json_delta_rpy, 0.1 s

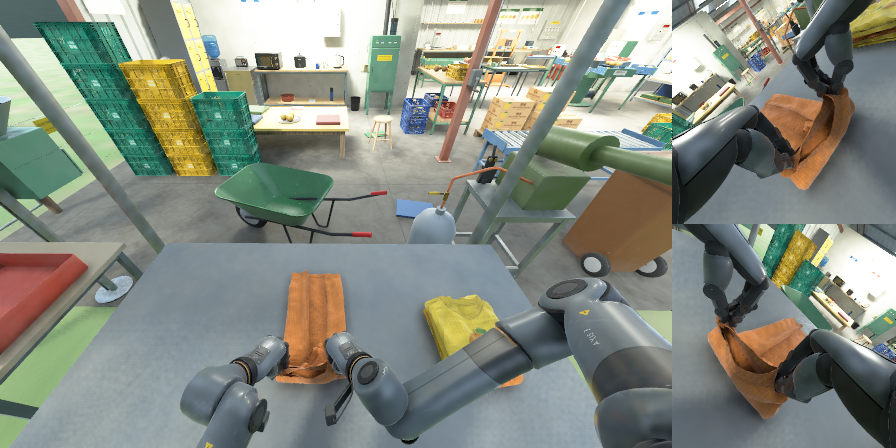R 328 3 105, 4 10 -99, 90 42 8, 0, tips 16 39 124, 24 52 125, 6 51 126, -13 47 121. L 319 138 105, 4 -8 -100, -91 40 -7, 0, tips 16 -38 124, 24 -50 125, 6 -50 126, -13 -48 121. Base. Head 0 42. Camera 133 -1 761, 74 0 -67, 0 -100 0

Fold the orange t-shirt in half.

{"right": {"position": {"x": 12.2, "y": 0.3, "z": 6.8}, "rotation": {"roll": 0.0, "pitch": 1.2, "yaw": 0.6}}, "left": {"position": {"x": 11.1, "y": 0.0, "z": 7.4}, "rotation": {"roll": 0.1, "pitch": 1.2, "yaw": -0.2}}}
